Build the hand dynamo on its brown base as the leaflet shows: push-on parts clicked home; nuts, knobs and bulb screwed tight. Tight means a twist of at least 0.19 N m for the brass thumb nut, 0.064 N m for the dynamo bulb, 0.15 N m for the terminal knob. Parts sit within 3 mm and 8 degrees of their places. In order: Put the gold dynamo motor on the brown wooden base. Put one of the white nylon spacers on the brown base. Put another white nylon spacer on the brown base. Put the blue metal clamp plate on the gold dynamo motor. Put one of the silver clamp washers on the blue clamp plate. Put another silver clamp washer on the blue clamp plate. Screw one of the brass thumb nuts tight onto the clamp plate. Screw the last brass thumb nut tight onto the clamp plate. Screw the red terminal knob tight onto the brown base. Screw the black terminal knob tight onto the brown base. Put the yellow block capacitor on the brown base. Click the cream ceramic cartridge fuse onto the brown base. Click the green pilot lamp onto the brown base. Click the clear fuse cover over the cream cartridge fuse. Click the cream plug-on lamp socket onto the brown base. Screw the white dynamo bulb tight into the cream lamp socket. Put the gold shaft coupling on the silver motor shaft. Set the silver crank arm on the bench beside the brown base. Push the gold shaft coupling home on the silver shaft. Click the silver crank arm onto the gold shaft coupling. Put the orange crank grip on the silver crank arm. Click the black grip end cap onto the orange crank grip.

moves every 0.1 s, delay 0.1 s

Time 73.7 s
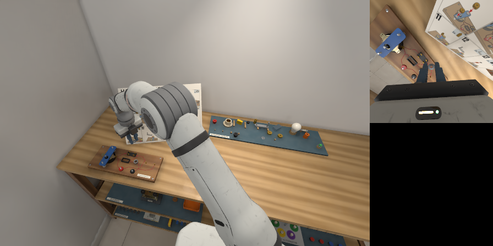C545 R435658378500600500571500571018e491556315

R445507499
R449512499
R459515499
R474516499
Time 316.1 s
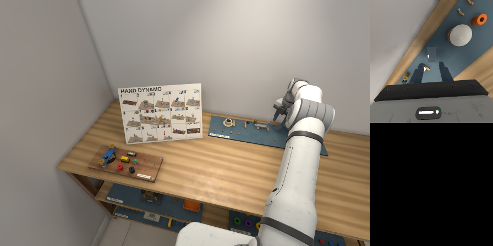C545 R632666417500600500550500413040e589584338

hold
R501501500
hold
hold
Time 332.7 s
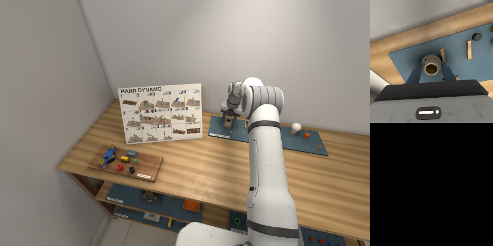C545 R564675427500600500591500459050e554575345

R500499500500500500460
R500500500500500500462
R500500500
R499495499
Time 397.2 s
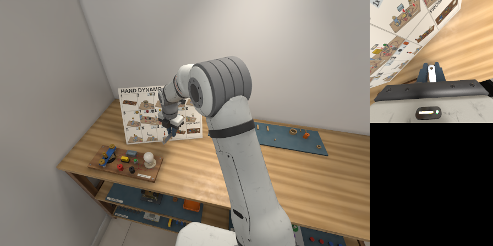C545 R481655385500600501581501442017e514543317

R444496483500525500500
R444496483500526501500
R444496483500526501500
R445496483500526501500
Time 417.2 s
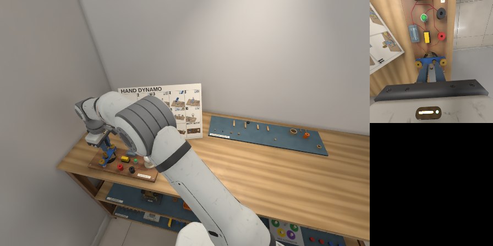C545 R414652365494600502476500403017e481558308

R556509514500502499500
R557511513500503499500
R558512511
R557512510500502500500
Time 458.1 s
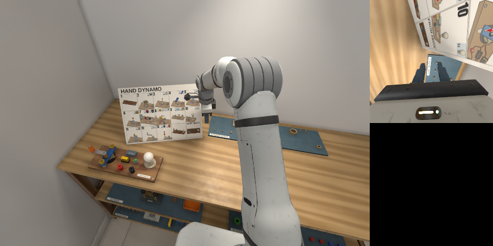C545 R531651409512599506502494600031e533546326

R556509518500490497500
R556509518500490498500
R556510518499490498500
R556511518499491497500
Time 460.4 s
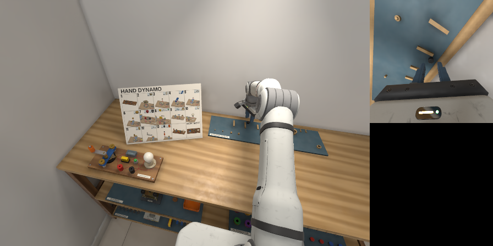C545 R596672430519598508464500593031e565576344

R500514500
R500511500
R499506499
hold
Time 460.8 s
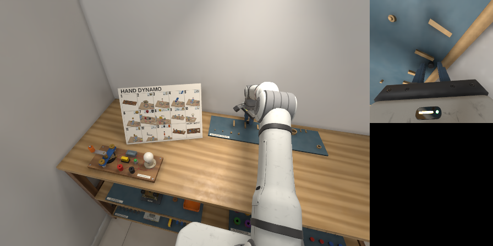C545 R596677430519598507464500593031e565579345

R500500500
hold
hold
R500499500500500500469
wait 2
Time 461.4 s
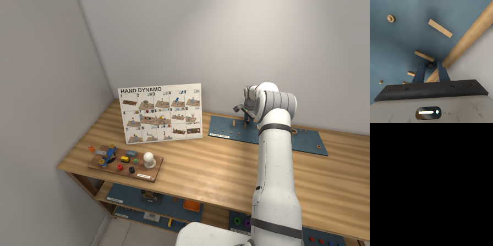C545 R596678430519598508464500593031e565580345

hold
hold
hold
R499495499
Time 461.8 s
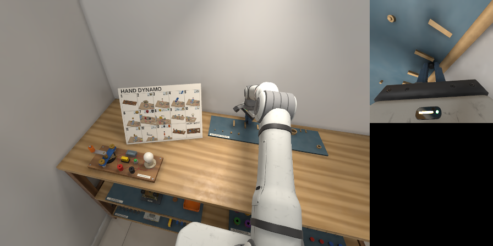C545 R596678430519598508464500593016e565579345

R498487499
R489478496500498500500
R474474491500496500500
R459474485500495500500
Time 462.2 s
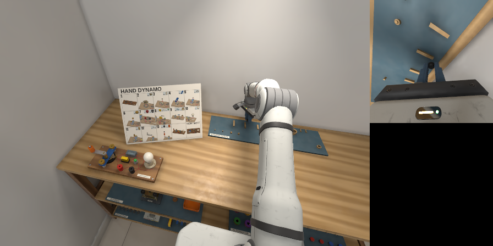C545 R593672429519598508462500593016e564576344

R451478482499494500500
R447483481499493501500
R445487480499492501500
R444488480499492501500
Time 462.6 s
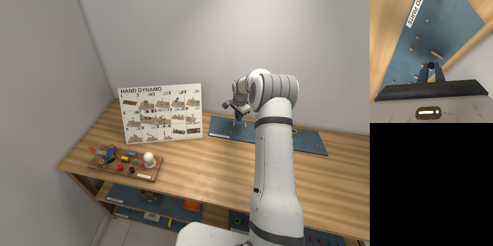C545 R573664422518598509454500589016e554562338

R444489480499492500500
R444490481499493500500
R444490481500492501500
R444490481500492501500
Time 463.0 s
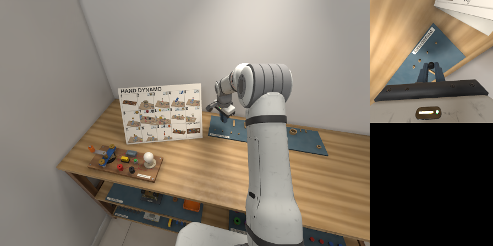C545 R550660414517598510445501583016e543552332

R444491481499492501500
R443492482499493500500
R443492482499493500500
R443491482500492501500
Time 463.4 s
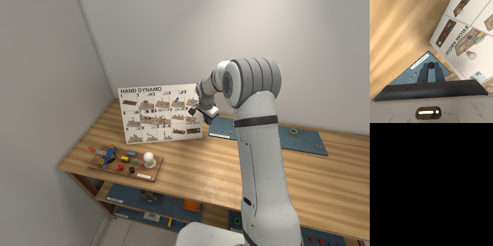C545 R527656407515598512436501577016e532546326

R444492482499492501500
R444492483500492501500
R443493483500493500500
R443493482500492500500
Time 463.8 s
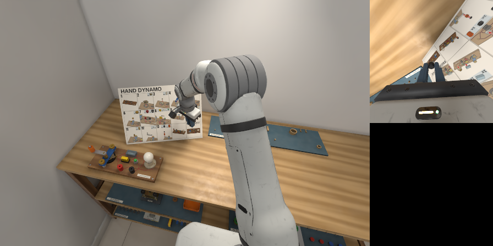C545 R504653400513598513428501569016e522543320

R443493483499492500500
R443493483499492501500
R443493484500493501500
R443494483500492500500
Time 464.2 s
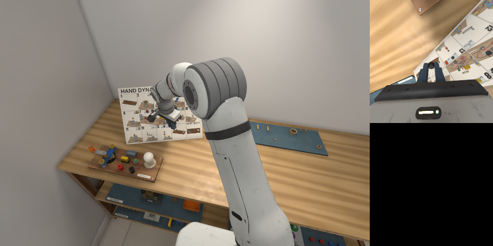C545 R481650393512598514421501561016e512543316

R442494483500492500500
R443494483500492500500
R443493484500493500500
R443494483500493500500
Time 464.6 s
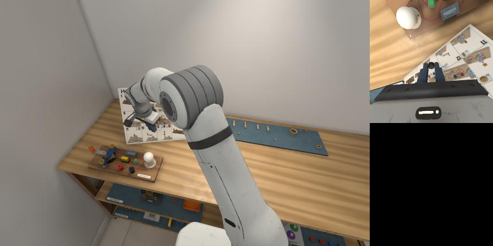C545 R458647386511598515414501552016e501545312

R442495483500492500500
R443495483500492501500
R443494484500492501500
R443495484500492500500
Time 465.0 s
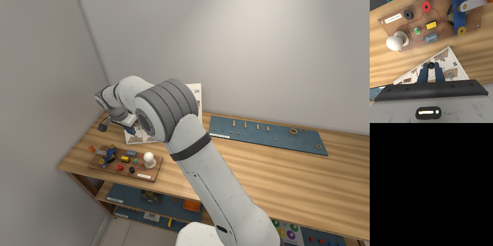C545 R435645380509598516409501542016e490551310

R443496483500492500500
R443497483500492500500
R443498483501492500500
R444502484501493500500
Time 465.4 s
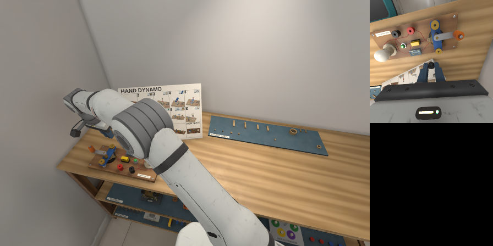C545 R411643373508598517405502532016e478560307

R447507485501493501500
R459511488500494501500
R475515492
R489513497500499500500
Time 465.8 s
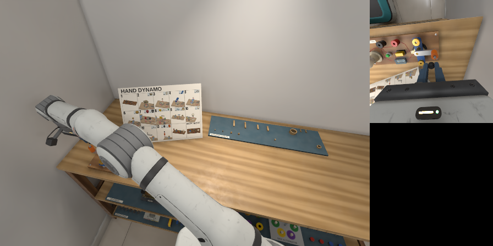C545 R392646367506598519403502523016e466577306

R496507499
hold
hold
hold
hold
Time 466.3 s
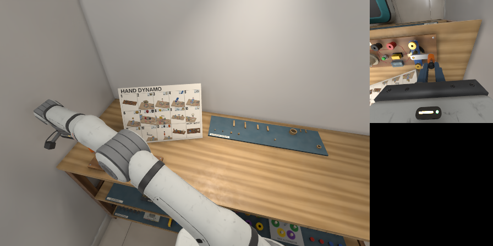C545 R390649367506598519403501523016e464581305

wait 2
R500502501
R499505501
R499506501
R499506500
R500505500
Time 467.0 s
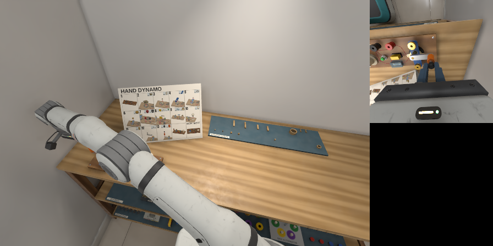C545 R390651367506598519403502523016e464583306

R501506499
R501504500
hold
R500500500
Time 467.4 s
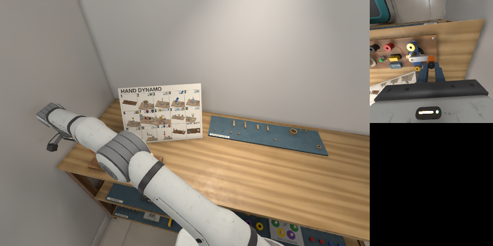C545 R390653367506598519403501523016e464583306

hold
hold
R502503500
R504505499
R506507499500500499500
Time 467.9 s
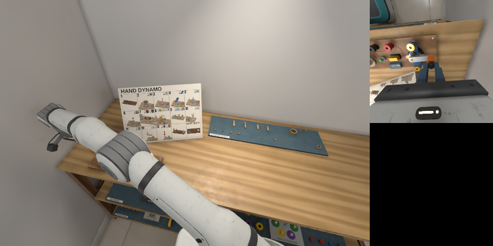C545 R390653367505598519403501523016e464583306

R508510499
R509512500
R511514499
R511514499
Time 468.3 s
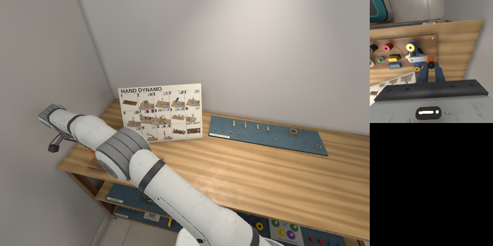C545 R391653367503598520403499522016e465580306

hold
R508510500
R505507500
R502503501
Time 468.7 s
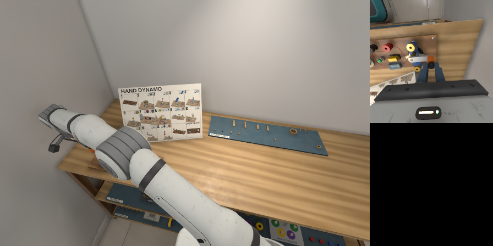C545 R391653367504598520403499522016e465579305

R499500500
R498498500
R497496500
hold
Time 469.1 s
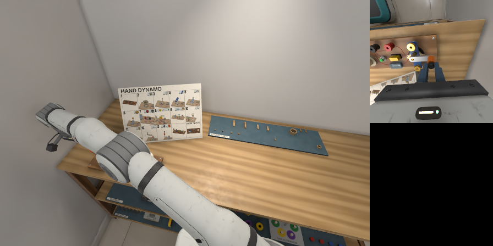C545 R390653367507598519403502523016e463583306

R497497501
hold
hold
hold
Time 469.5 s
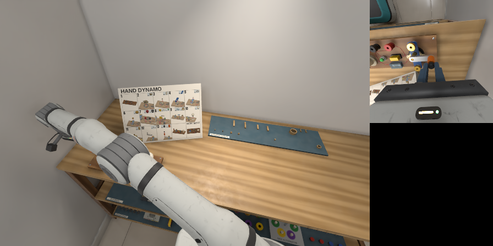C545 R390653367508598518403503523016e463585306

R499497500501499502500
R500497499
R501497499501500503500
R501499499
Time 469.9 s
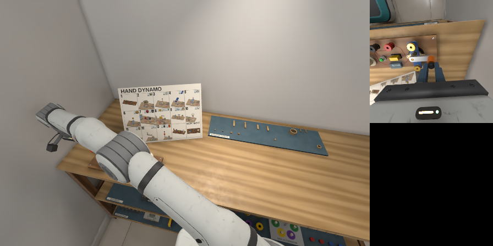C545 R390653367506598519403502522016e463583306

hold
hold
hold
R501500500500500500510
R501500500500500500508
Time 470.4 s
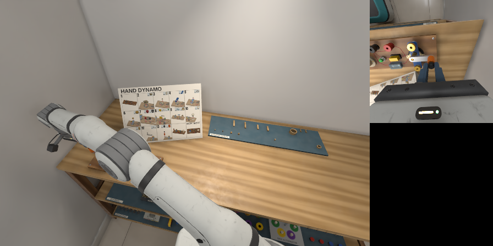C545 R390652367505598520403500523016e464580305

hold
R500500500
R500495500
R500486500
